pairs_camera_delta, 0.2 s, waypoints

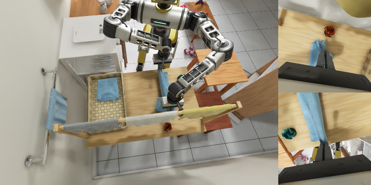R 140 -169 916, 0 39 92, -99 11 -5, 4. L 177 104 799, 2 57 82, -99 11 -5, 4. Base. Camera 885, 0 -39 -92

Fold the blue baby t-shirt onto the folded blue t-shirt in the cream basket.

R: position x=+20 y=-8 z=-12 rotation rx=+0.0 ry=+0.0 rz=+0.1 grip=+1 | L: position x=+19 y=-8 z=-12 rotation rx=+0.0 ry=+0.1 rz=-0.1 grip=+2 | base forward=+0 left=+0 turn_left=+0.0
